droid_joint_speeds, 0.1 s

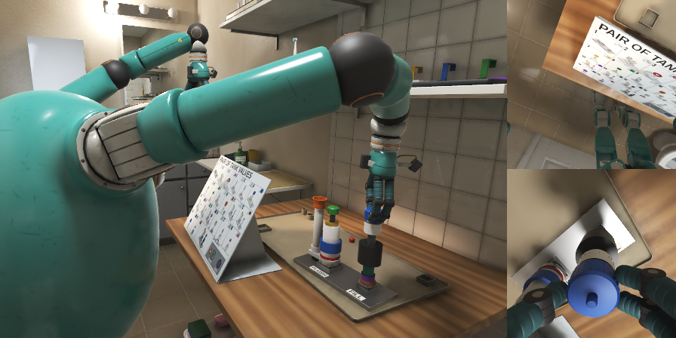R joints 110 84 -110 83 117 -74 157, 489 -430 218, 3 8 -100, -80 -60 -7, 36, tips 0 -27 146, 12 26 146, -12 26 146. L joints 115 55 -67 70 -72 115 -44, 492 193 442, 0 0 -100, 0 -100 0, 126, tips 0 75 145, 12 -74 147, -12 -74 147. Torso joints 484. Base. Camera -232 -680 463, 74 64 -21, 65 -76 1

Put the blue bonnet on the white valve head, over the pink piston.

[0.06, 0.03, 0.04, 0.06, -0.07, -0.08, -1.95, 0.66, 0.000, -0.022, 0.004, 0.000, 0.016, 0.006, 0.000, 0.000, 0.000, 0.06, 0.03, 0.02, 0.04, 0.01, 0.02, 0.03, 0.00, 0.000, 0.000, 0.000, 0.000, 0.000, 0.000, 0.000, 0.000, 0.000, -0.010, 0.000, 0.000, 0.00]
